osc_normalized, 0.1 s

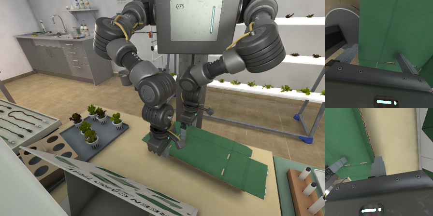R 544 -63 62, -12 5 -99, 92 -37 -13, 0. L 347 15 13, 4 -2 -100, 93 -37 5, 110. Base. Camera 926 27 533, -81 -20 -55, -21 98 -4

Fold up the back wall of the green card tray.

[-0.054, 0.021, 0.009, 0.009, 0.038, 0.001, 1.00, -0.003, 0.002, 0.003, -0.006, -0.002, 0.000, -1.00, 0.000, 0.000, 0.000]
